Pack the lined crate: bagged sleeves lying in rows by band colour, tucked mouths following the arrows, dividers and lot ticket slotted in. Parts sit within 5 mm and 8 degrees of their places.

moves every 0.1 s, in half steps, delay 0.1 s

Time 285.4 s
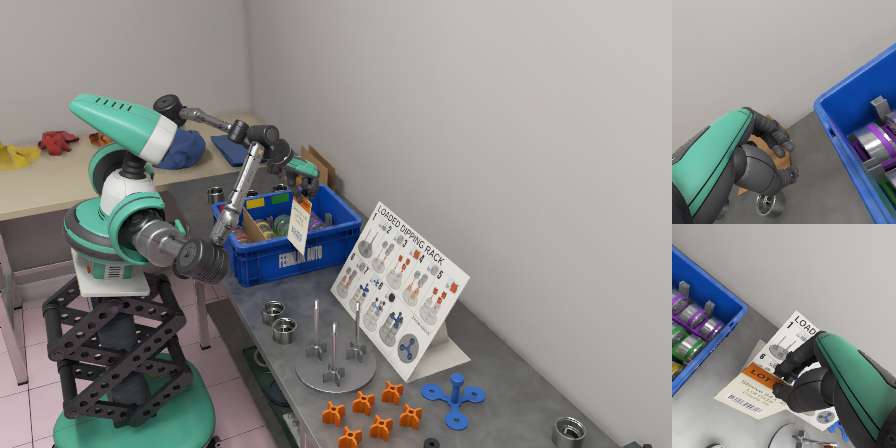C530 R486689609500600500589500545000t515540624i524551626m506552626r490543556l478542551e432701548 L463725730521597512414525455018t515470625i523437626m506437625r490460566l478461560e362685762

L533510623503502495500e475530521
L533510623504502493500e482528516
L533512623502502492500e487528513
L533510623501504494500e498522508
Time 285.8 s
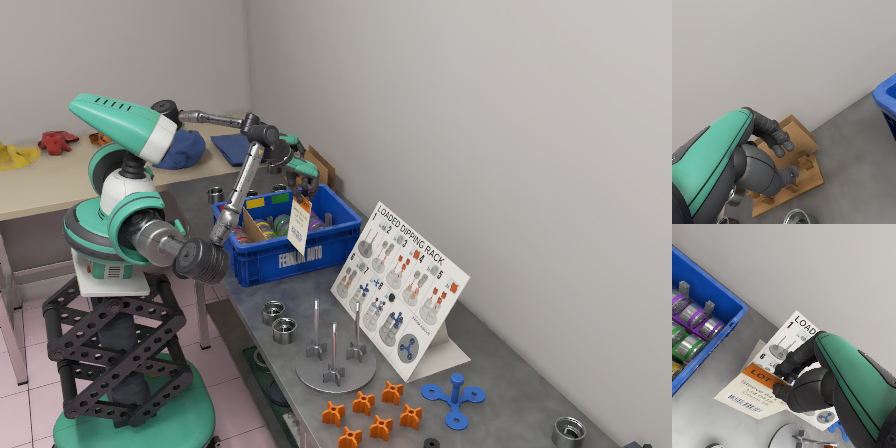C530 R486689609500600500589500545000t515540624i524551626m506552626r490543556l478542551e432701548 L472728759526596513414529458018t515470625i523437626m506437625r490460566l478461560e356693767

L533512623503502495500e505520503
L536508619503502495500e519518498
L534510610501502494500e526520496
L531510589501502494500e526520494
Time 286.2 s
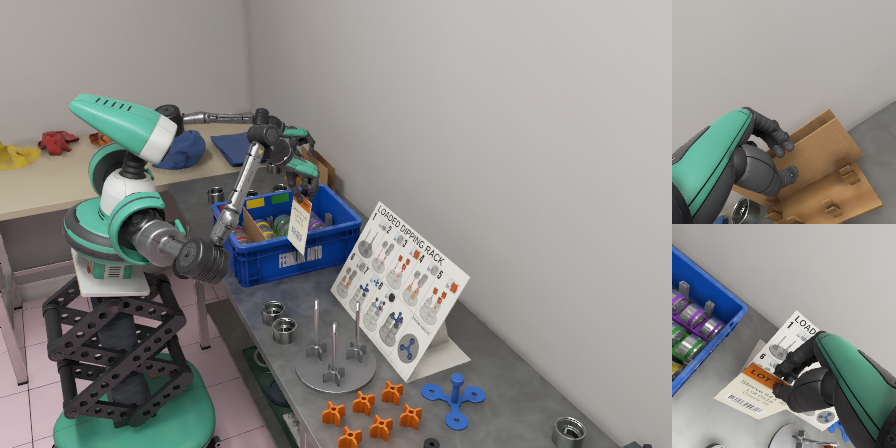C530 R486689609500600500589500545000t515540624i524551626m506552626r490543556l478542551e432701548 L480730784529595514414532460018t515470625i523437626m506437625r490460566l478461560e360697767

L524514565e527514492
L516512537
L509504516
L502502502500500498500
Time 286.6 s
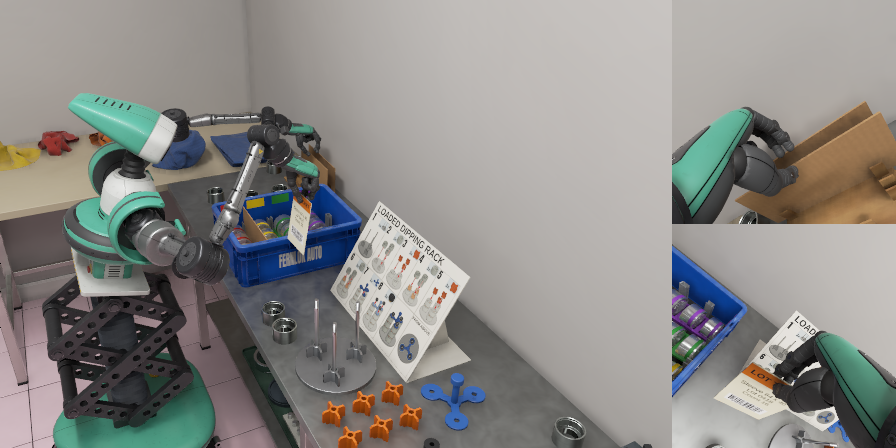C530 R486690609500600500589500545000t515540624i524551626m506552626r490543556l478542551e432700548 L483733794530594514414533461018t515470625i523437626m506437625r490460566l478461560e363699766

hold
hold
L500500500
hold
L502508500
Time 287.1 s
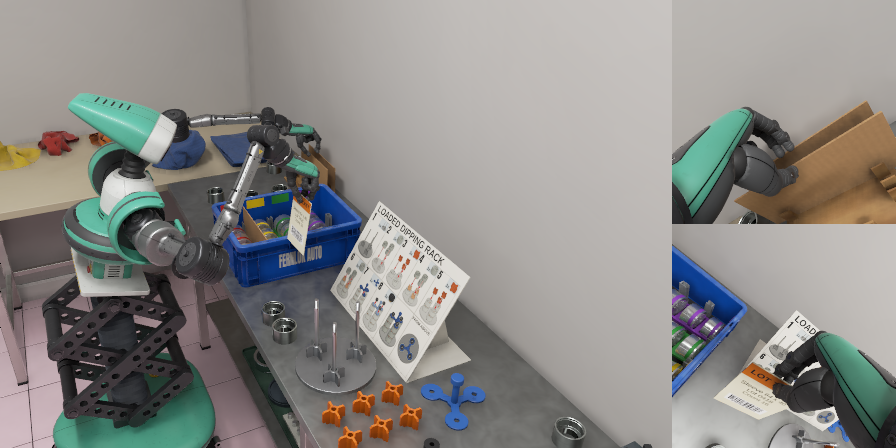C530 R486690609500600500589500545000t515540624i524551626m506552626r490543556l478542551e432700548 L484733794531594514414534461018t515470625i523437626m506437625r490460566l478461560e364699766

L504518501500502500500
L503530503
L503534503
L503528503
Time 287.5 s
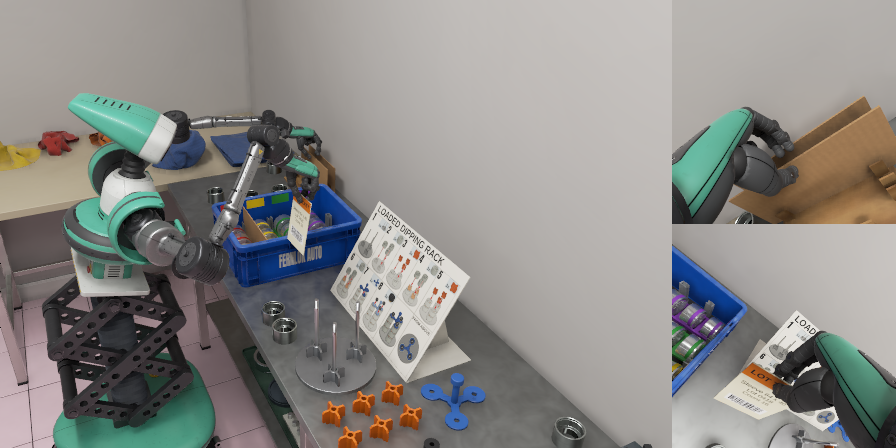C530 R486690609500600500589500545000t515540624i524551626m506552626r490543556l478542551e432700548 L484736794531594514414534462018t515470625i523437626m506437625r490460566l478461560e364701766

L502518500t500497500i500504500m501503500
Lt500494500i500507500m501505500
Ri497489495 Lm500505500
Lt500495500i500507499m500505500
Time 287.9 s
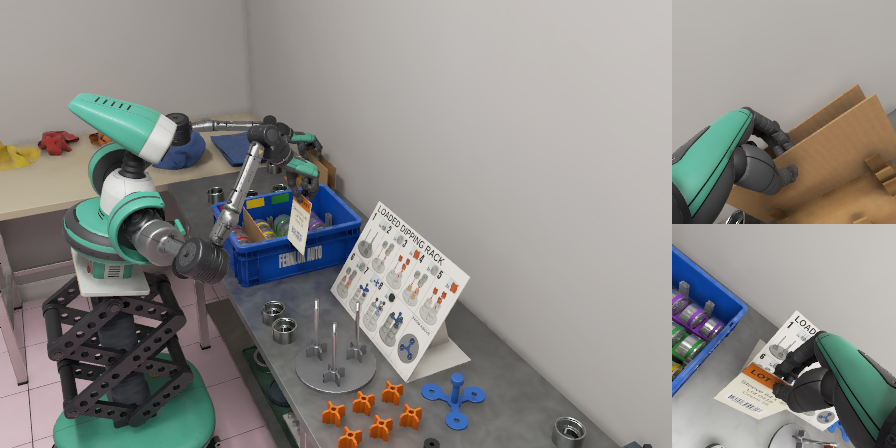C530 R486690609500600500589500545000t515540624i524551626m506552626r490543556l478542551e432700548 L485741794531594514414534462010t515466625i523441626m507440625r490460566l478461560e365703766

Lt500495500i500507499m500505500
Lt500495500i500506500m500505500
Lt500500499i500501500m500505500
L498490500t500495498i499503498m500502499
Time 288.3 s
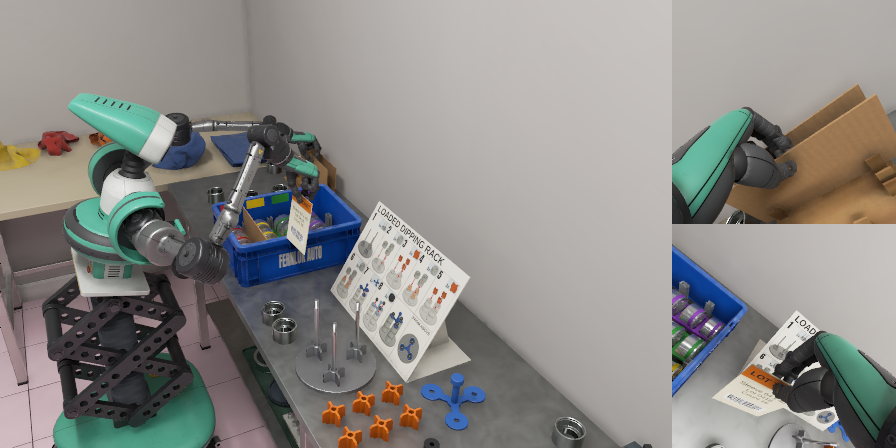C530 R486690609500600500589500545000t515540624i524550625m506552626r490543556l478542551e432700548 L485741794531594514414534462002t515462625i524446626m507445626r490460566l478461560e365703766

L498478500t501486495i498507496m499504497r500500498l501500498
L500456500t502478492i498508495m499506495r500500497
L500436500i498508496m499508495l501500497
L500418498i498510496r500500497
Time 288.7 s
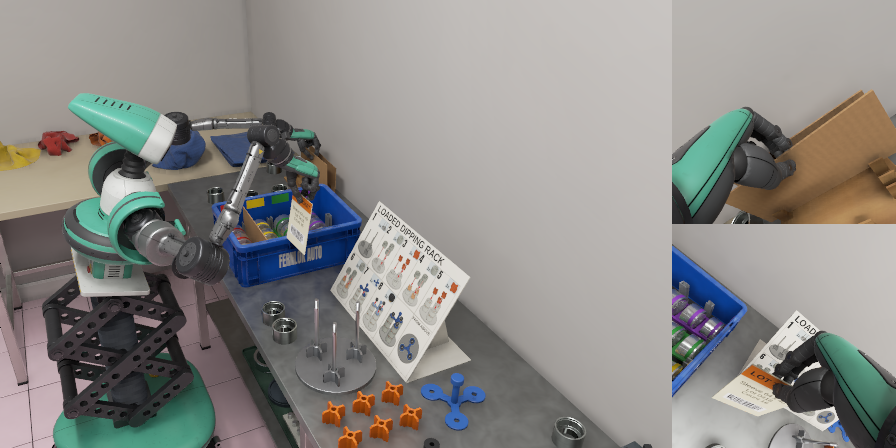C530 R486690609500600500589500545000t515540624i524550625m506552626r490543556l478542551e432700548 L485736794531594514414534462000t515460624i523447625m506446625r490460564l479461558e364701766

L500406500r500500497l501500497e509464488
L500404500e512462484
L498404498r500500497l500500498e512462484
L496412491l500500498
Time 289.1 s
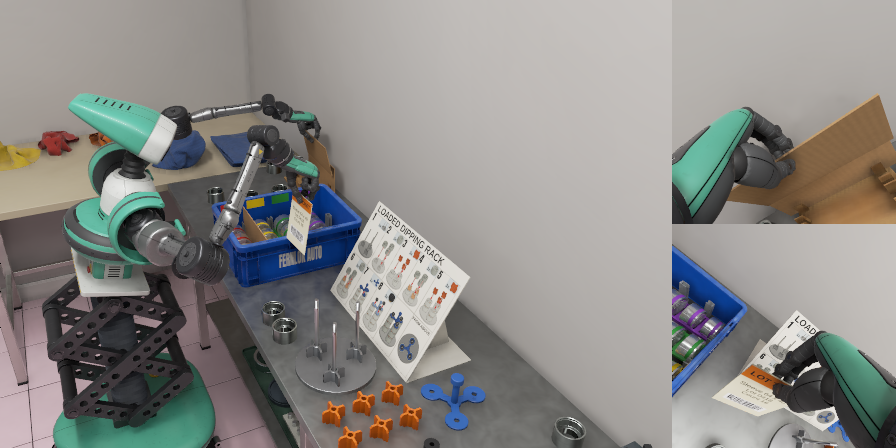C530 R486690609500600500589500545000t515540624i524550625m506552626r490543556l478542551e432701548 L485716794531594513414534462000t515460624i524448625m506447624r490460560l479461555e367693763

L495422478
L493444451500500502500r500499498l500499498
L489464424499500504500
L486484398499500506500
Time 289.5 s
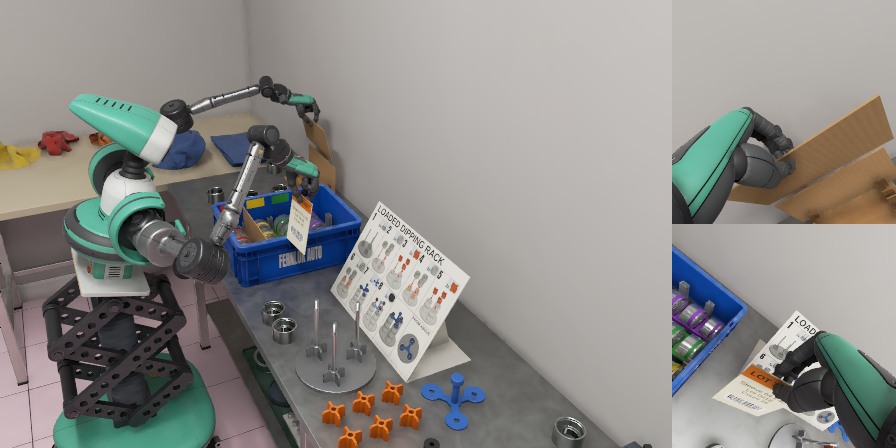C530 R486689609500600500589500545000t515540624i524550625m506552626r490543556l478542551e432701548 L483702787530594513414533462000t515460624i524448625m506447624r490460558l479460553e366687761

L484494381496498507500m500508497r500499499l500499499e481472496
L484500373496498507500e488470491
L485498371496500507500e497472487
L485500371496500507500r499499499l500499499e506478485
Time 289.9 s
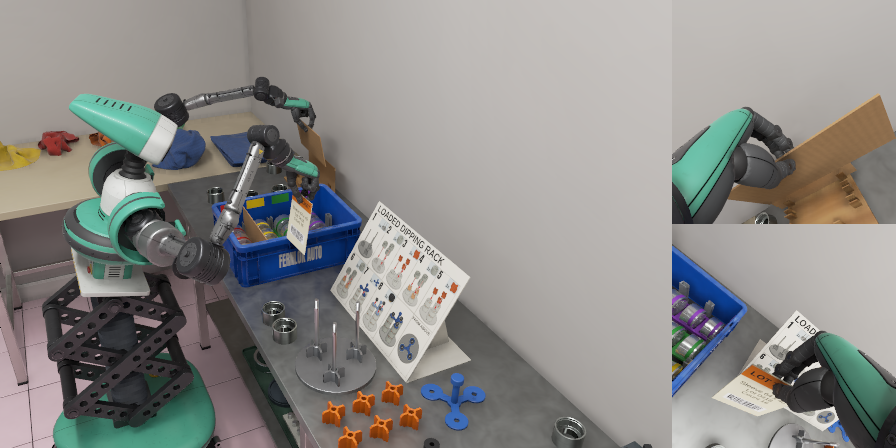C530 R486689609500600500589500545000t515540624i524550625m506552626r490543556l478542551e432701548 L479700762526596512413529460000t515460624i524448625m507447625r490459557l478459552e364682760

L485498371497500505500e513476480
Rt503519492m500491496 L485498371497500505500e518472473
L485498371496500507500e524470467
L485500371496500507500e529470462
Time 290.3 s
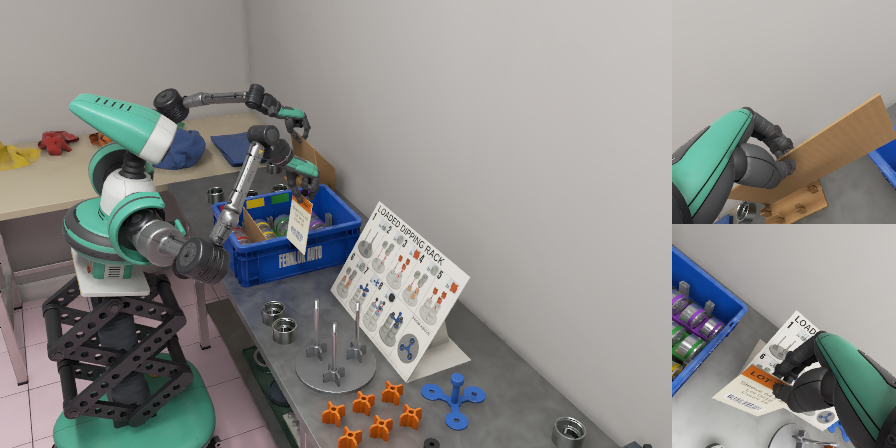C530 R486690609500600500589500545000t515540624i524550625m507552626r490543556l478542551e432701548 L475700736522597511412525460000t515460624i524448625m507447625r490458556l478458551e367676755

L486498372496500507500e533470456
L486498372497500505500e536472451
L484498373497500505500e537474447
L482502373496498507500e536476443
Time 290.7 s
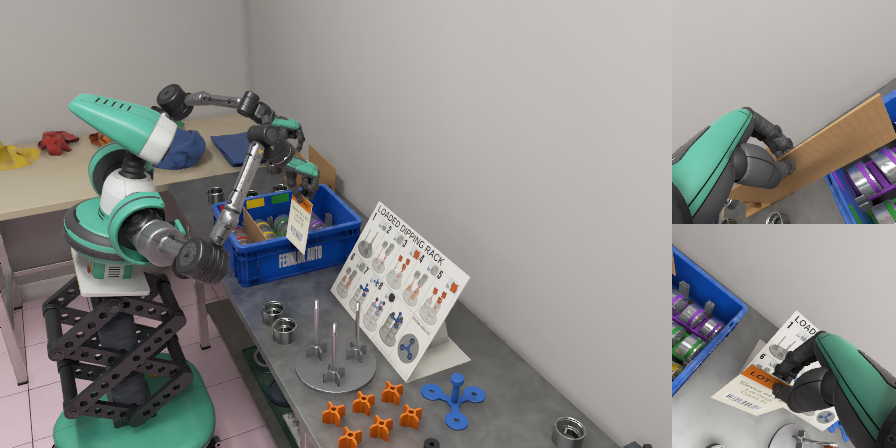C530 R486690609500600500589500545000t515540624i524550625m507552626r490543556l478542551e432701548 L472700709518598509411520459000t515460624i524448625m507447625r490458556l478458551e374670745

L482502373497498505500e537476437
L481510377497500505500e535482436
Rt504520491i496491496m498492495 L481512387e531484437
L484514410497500503500e524490448
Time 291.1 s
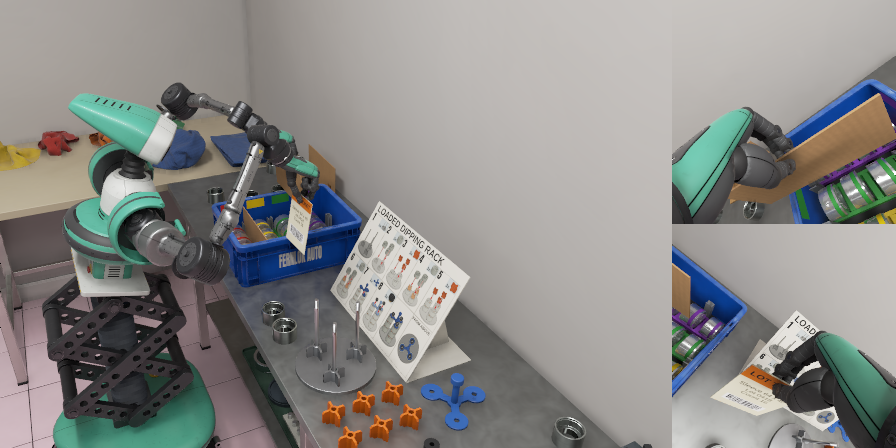C530 R486689608500600500589500545000t515540624i524550625m507552626r490543556l478542551e432701548 L468701686514599507411516458000t515460624i524448625m507447625r490458556l478458551e380667734

L488510436
L492506465t503481492r500499500
L495502485
hold
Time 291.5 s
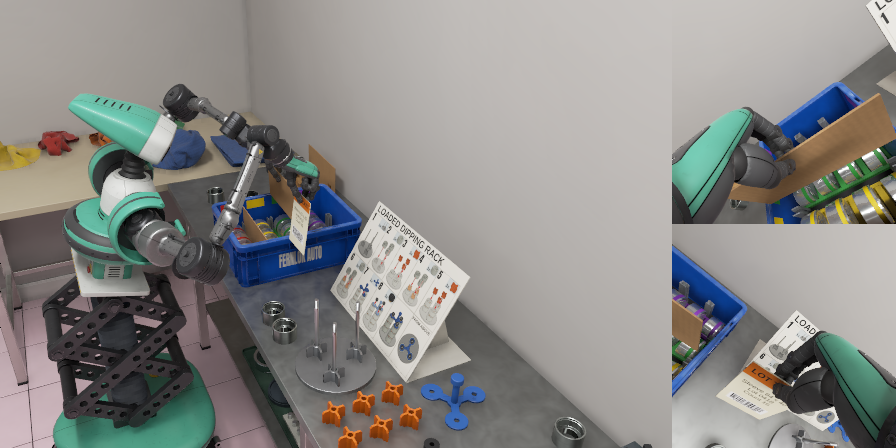C530 R486690608500600500589500545000t515540624i522551625m506552625r490543556l478542551e432701548 L465704671513599506411514457000t515460624i524448625m507447625r490458556l478458551e383665725

hold
hold
L500500500502500502500
L500502500503498503500
L502510498505496505500
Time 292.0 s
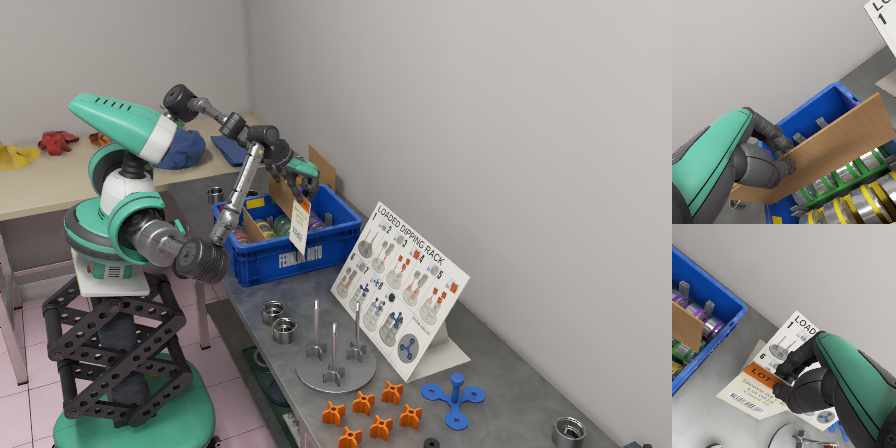C530 R486690609500600500589500545000t515540624i522551625m506552625r490543556l478542551e432701548 L465704671512599506411514458000t515460624i524448625m507447625r490457556l478458551e384665725

Rt503519492i499490496 L502522498507496506500
L500542498505496505500
L500560500503498503500
L500568502e512514503
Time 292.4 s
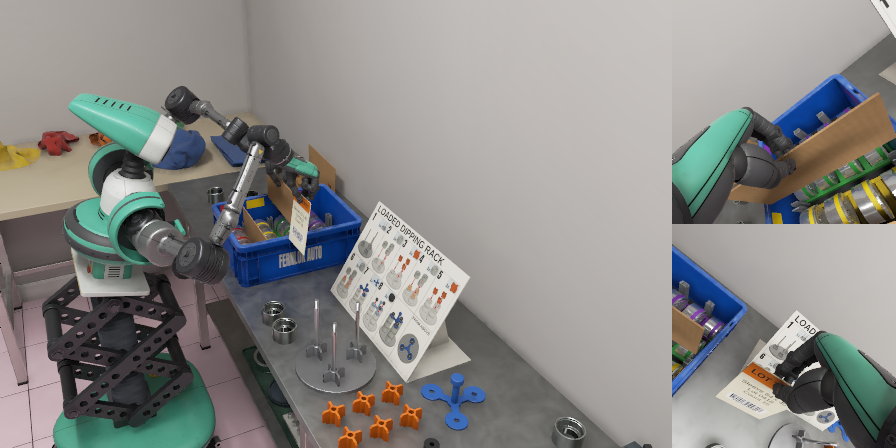C530 R486690608500600500589500545000t515540624i524551625m506552625r490543556l478542551e432701548 L465709671509599511411512456000t515460624i524448625m507447625r490457556l478458551e386666723

L500568500e510514502
L500550500
L498532500
L498512500
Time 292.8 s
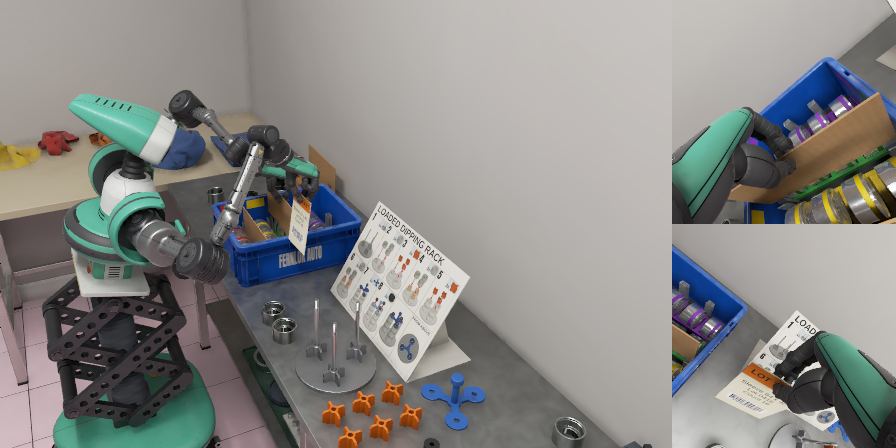C530 R486690609500600500589500545000t515540624i524551625m506552625r490543556l478542551e432701548 L465722671508599512411512456000t515460624i524448625m507447625r490457556l478458551e388670723

hold
hold
hold
L502504500
L502510500502498500500
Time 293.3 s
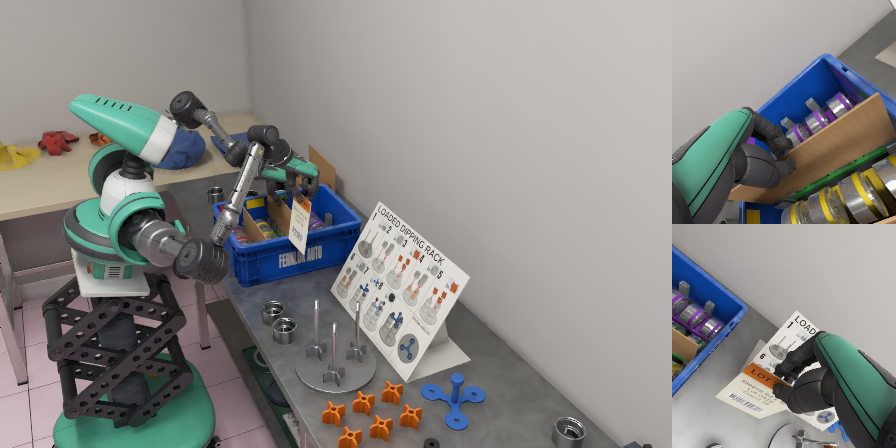C530 R486690609500600500589500545000t515540624i524551625m506552625r490543556l478542551e432701548 L465724671508599511411512456000t515460624i524448625m507447625r490457556l478458551e389670724

L502520500
L500526500
L500526500
L498520500
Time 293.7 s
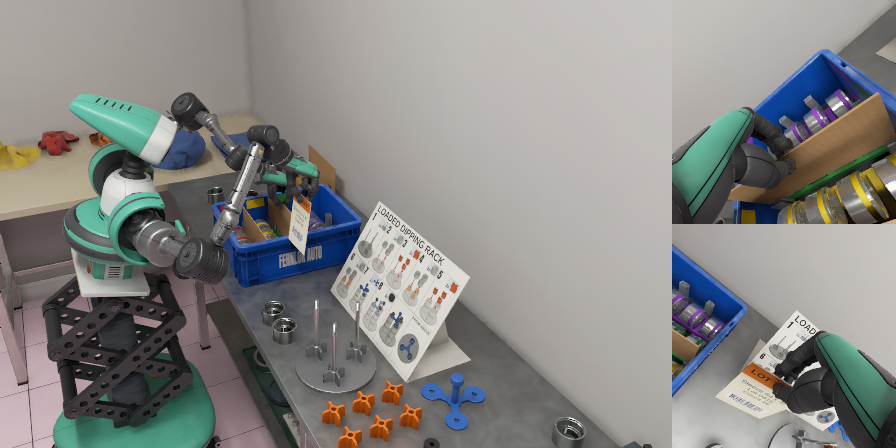C530 R486690608500600500589500545000t515540624i524551625m506552625r490543556l478542551e432701548 L465728671508599512412513455000t515460624i524448625m507447625r490457556l478458551e390671723

L498510500
hold
hold
L500510500
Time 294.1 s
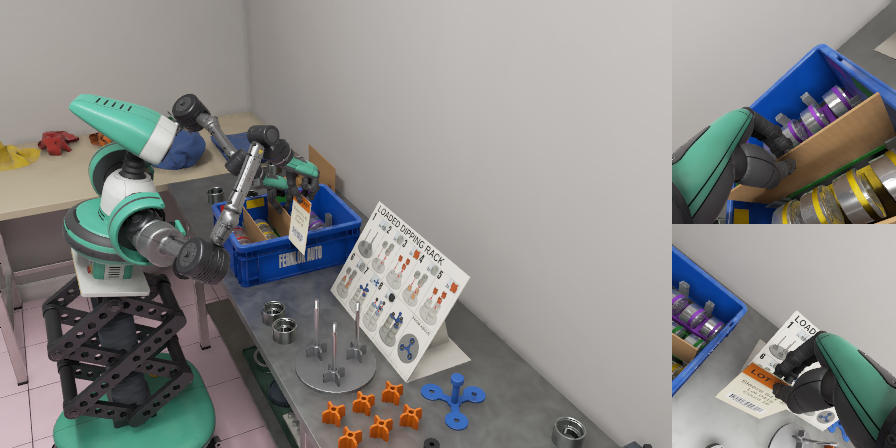C530 R486690608500600500589500545000t515540624i524551625m506552625r490543556l478542551e432701548 L465731671508599512412513455000t515460624i524448625m507447625r490457556l478458551e390672723

L500524500
L500540500e506508499
L500544500e507508497
L500538500498500498500
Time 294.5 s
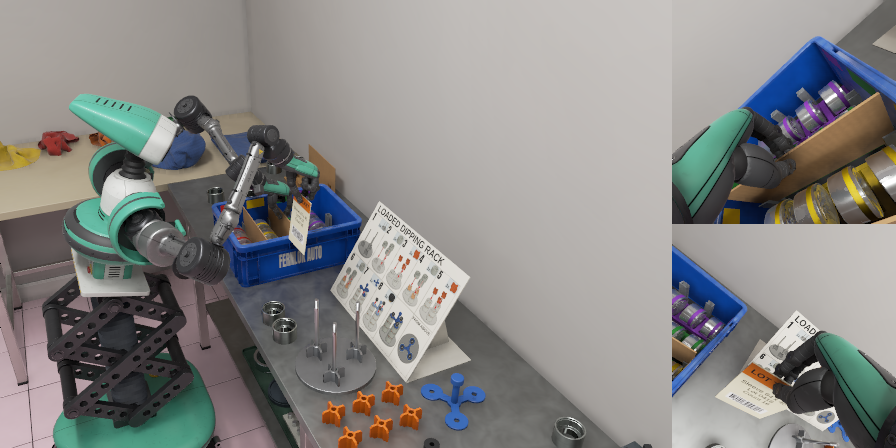C530 R486689609500600500589500545000t515540624i524551625m506552625r490543556l478542551e432701548 L465737671508599512412512455000t515460624i524448625m507447625r490457556l478458551e391674723

L498528502t502486495i498508497m499505497
L500512500t501495498i499503499m499502499
L500502500t500501500i500499500m500499500
Lt500501500m500499500
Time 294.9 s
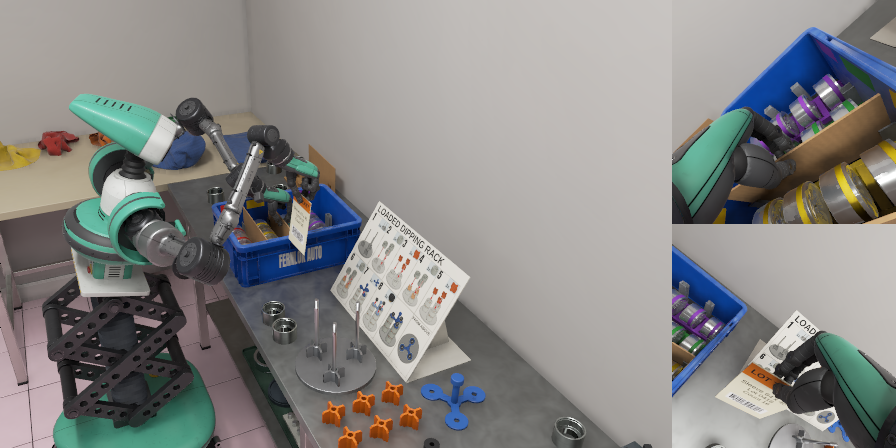C530 R486690609500600500589500545000t515540624i524551625m506552625r490543556l478542551e432701548 L466741671509599512412513455000t515462624i524447625m507446625r490457556l478458551e393676723

Ri497489495 Lt500501500i500498500m501498500
Lt500502500i500497500m500498500
Lt500505500i500493500m500494500r500501501l500501501
Lt500507500i500492500m500492500r500503503
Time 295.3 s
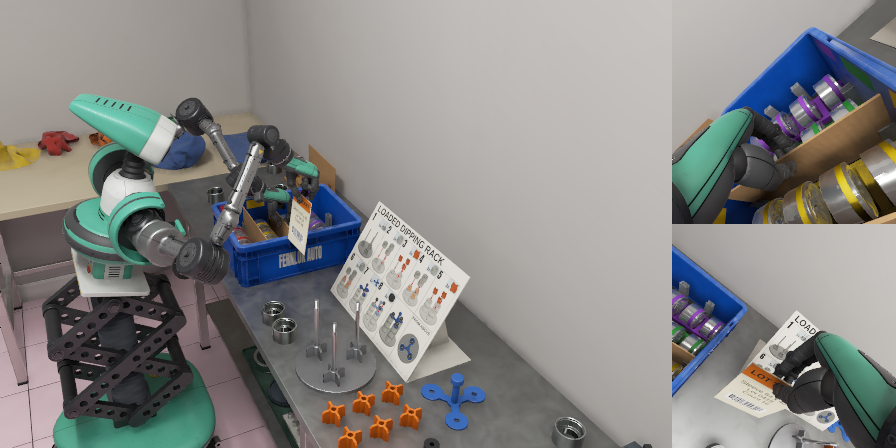C530 R486690609500600500589500545000t515540624i524551625m506552625r490543556l478542551e432701548 L465741671509599512412513455006t515464624i524443625m507443625r490457556l478458551e393676723

Lt500505500m499494500r500502506l501502505
Lt500503500l501501503
Lr500500503l501501506
Li500499500m500499500r500500502
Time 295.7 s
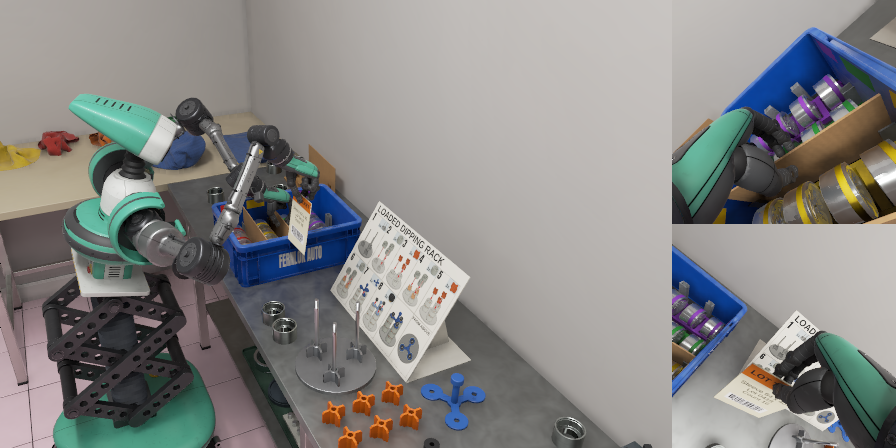C530 R486690609500600500589500545000t515540624i524551625m506552625r490543556l478542551e432701548 L465741671509599512412513455017t515469624i524437625m506437625r490460562l478460555e392676723

Lr500500502l500501504
L500490500r500500502l500500502
L500478502r500500502
L501458513r500500502
